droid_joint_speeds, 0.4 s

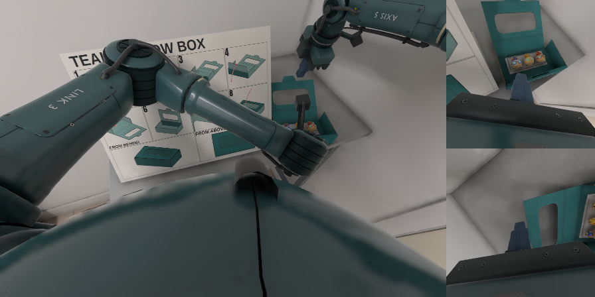R joints 97 22 -110 58 -80 65 109, 651 -172 893, 25 7 -97, -93 -25 -25, 0. L joints 81 -5 -105 102 -149 84 102, 418 -140 857, 70 -20 -68, -27 -96 1, 0. Torso joints 345. Base. Head 7 57. Camera 97 9 1260, 54 7 -84, 12 -99 0

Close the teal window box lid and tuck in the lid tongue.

[-0.06, -0.09, 0.02, -0.20, 0.09, 0.17, -0.12, 1.00, 0.00, 0.00, 0.00, 0.00, 0.00, 0.00, 0.00, 1.00, 0.000, 0.000, 0.000, 0.000, 0.00, 0.00]
